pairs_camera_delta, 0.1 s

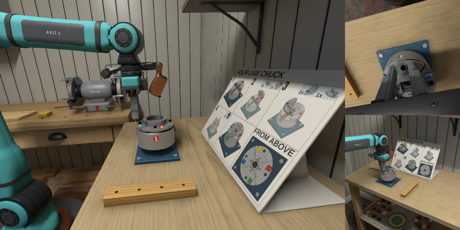R -119 -3 554, 4 96 28, -11 -27 96, 22. Camera 1134, -4 -96 -28

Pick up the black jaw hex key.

position x=+3 y=-28 z=+17 rotation rx=-3.3 ry=+8.0 rz=-0.4
